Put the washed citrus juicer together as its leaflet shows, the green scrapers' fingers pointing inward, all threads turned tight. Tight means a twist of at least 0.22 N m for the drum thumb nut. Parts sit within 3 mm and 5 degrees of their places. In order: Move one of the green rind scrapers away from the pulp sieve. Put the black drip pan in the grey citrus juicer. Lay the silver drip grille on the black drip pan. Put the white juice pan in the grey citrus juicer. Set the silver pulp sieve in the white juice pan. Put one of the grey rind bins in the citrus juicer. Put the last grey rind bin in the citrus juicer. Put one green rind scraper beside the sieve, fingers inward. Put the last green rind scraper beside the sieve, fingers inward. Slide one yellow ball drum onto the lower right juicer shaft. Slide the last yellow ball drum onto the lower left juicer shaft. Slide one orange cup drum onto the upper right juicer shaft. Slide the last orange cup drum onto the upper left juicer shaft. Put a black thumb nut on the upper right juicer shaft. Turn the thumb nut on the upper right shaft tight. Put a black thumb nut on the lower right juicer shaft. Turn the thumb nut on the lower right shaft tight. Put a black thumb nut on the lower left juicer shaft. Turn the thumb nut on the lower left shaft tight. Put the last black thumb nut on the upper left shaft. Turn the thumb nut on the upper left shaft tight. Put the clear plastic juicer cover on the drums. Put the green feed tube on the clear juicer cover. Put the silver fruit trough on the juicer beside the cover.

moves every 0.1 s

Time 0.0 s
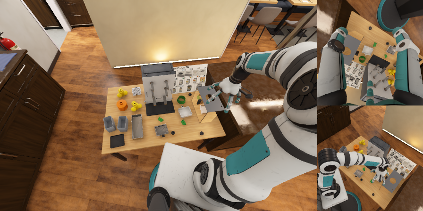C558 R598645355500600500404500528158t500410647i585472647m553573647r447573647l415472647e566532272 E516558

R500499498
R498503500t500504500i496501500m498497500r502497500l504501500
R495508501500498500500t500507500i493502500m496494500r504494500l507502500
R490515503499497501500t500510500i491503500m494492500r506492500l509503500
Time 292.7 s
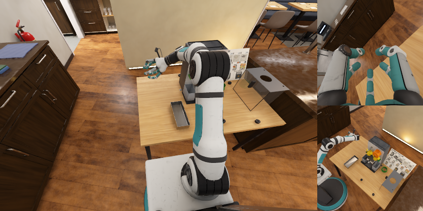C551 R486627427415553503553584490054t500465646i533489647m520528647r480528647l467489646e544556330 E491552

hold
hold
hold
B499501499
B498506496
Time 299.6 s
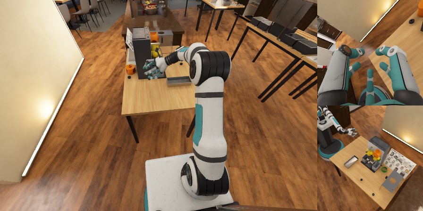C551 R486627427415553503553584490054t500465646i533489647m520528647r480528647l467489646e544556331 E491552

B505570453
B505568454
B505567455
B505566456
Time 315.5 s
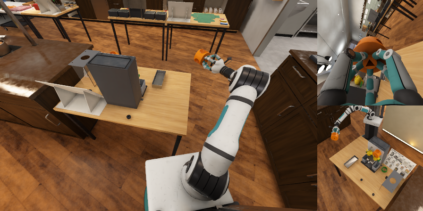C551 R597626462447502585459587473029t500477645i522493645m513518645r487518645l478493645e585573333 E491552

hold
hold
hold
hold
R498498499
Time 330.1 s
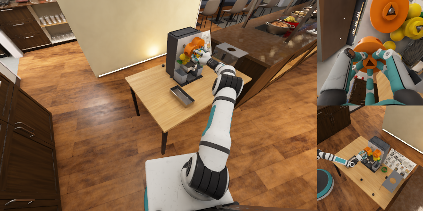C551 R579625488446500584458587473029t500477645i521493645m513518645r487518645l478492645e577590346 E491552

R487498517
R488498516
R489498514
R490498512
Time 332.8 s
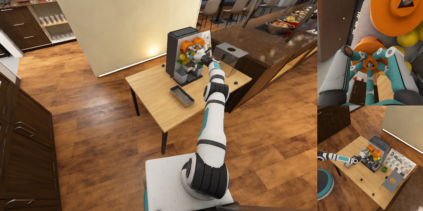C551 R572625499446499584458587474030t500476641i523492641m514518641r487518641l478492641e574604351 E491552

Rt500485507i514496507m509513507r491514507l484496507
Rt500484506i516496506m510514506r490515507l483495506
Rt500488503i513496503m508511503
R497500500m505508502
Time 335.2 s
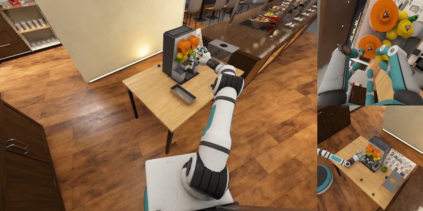C551 R580625486446500584458587474054t500465646i534489647m521528647r479529647l467489647e579588346 E491552

B502563458
B502563458
B502561459
B502556463
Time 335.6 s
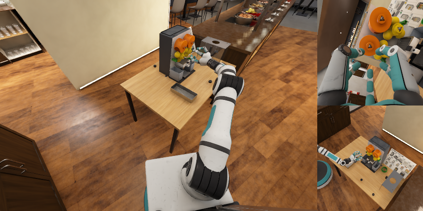C551 R580625486446500584458587474054t500465646i534489647m521528647r479529647l467489647e580588346 E491552

B501548467
B501540473
B500530480
B500519487
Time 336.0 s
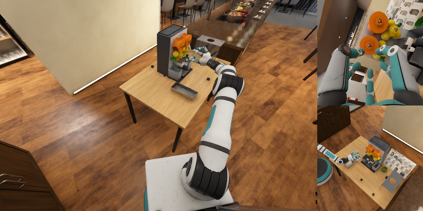C551 R581625486446500584458587474054t500465646i534489647m521528647r479529647l467489647e579588346 E491552

hold
B502505496
B505511492
B509520485
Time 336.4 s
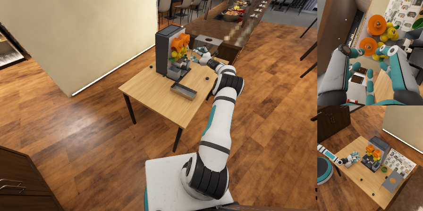C551 R580626486446499584458587474054t500465646i534489647m521528647r479529647l467489647e577588345 E491552

B512528479
B516535473
B519541467
B522547462
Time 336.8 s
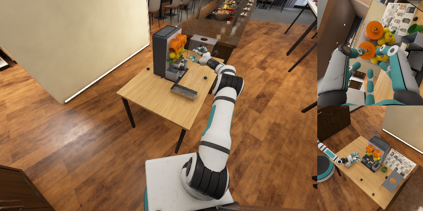C551 R580625486446500584458587474054t500465646i534489647m521528647r479529647l467489647e579588345 E491552

B524551459
B526555456
B528559453
B529561451
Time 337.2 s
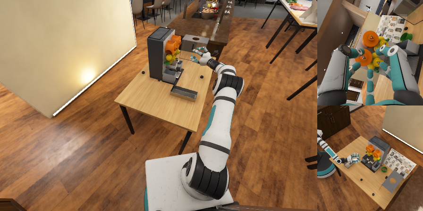C551 R580625486446500584458587474054t500465646i534489647m521528647r479529647l467489647e580588345 E491552

B530561451
B530561452
B529560452
B527557454
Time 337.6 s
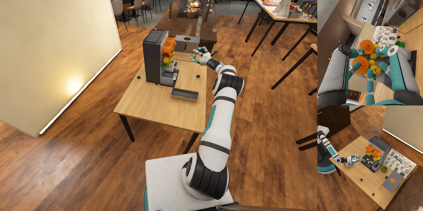C551 R580625486446500584458587474054t500465646i534489647m521528647r479529647l467489647e578588345 E491552

B525554457
B523550460
B521545464
B518538469
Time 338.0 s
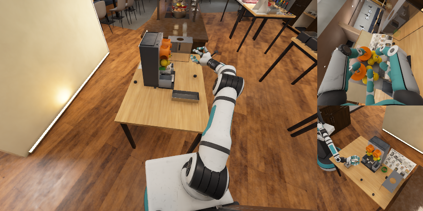C551 R581625486446500584458587474054t500465646i534489647m521528647r479529647l467489647e580588345 E491552

B515532474
B511525480
B507517487
B504509493
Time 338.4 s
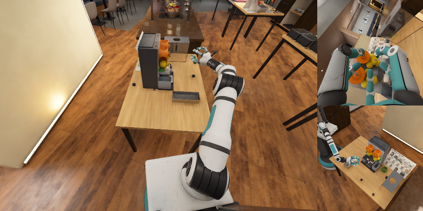C551 R581625486446500584458587474054t500465646i534489647m521528647r479529647l467489647e579588345 E491552

B504504496
B509507493
B519514486
B529522478
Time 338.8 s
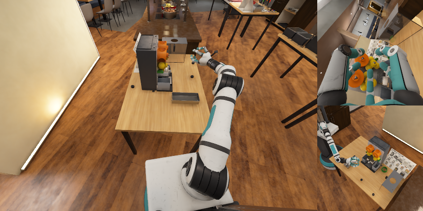C551 R580625487446499584458587474054t500465646i534489647m521528647r479529647l467489647e578588345 E491552

B537528472
B542532468
B544533466
B545533466
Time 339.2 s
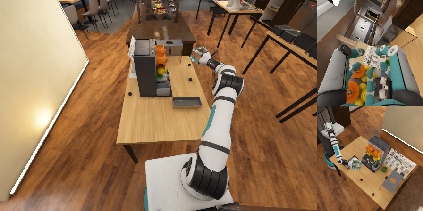C551 R580626486446500584458587474054t500465646i534489647m521528647r479529647l467489647e579588344 E491552

B543531467
B538528470
B531523476
B522517483
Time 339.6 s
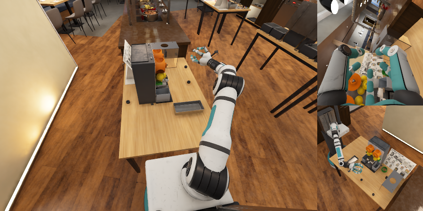C551 R581625486446500584458587474054t500465646i534489647m521528647r479529647l467489647e579588345 E491552

B512510490
hold
hold
hold
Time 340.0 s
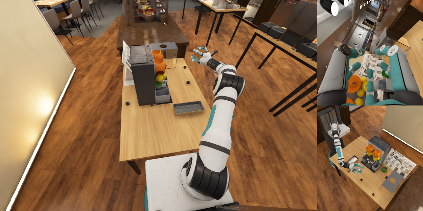C551 R580625486446499584458587474054t500465646i534489647m521528647r479529647l467489647e578587345 E491552

hold
hold
hold
hold
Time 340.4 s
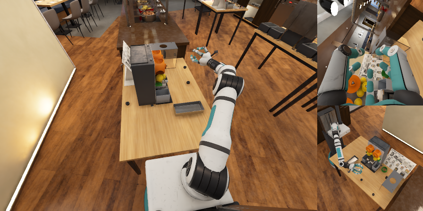C551 R580625486446500584458587474054t500465646i534489647m521528647r479529647l467489647e578588345 E491552

R495500493501497497500
R488503486503493493500
R482506477505490489500
R477508470506487486500
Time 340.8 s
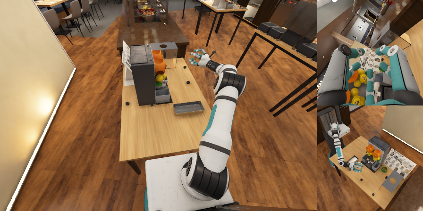C551 R574628479437503578473593474054t500465646i534489647m521528647r479529647l467489647e578585344 E491552

R472509464507484483500
R468512459508481481500
R466513455508480480500
R466513454508480480500
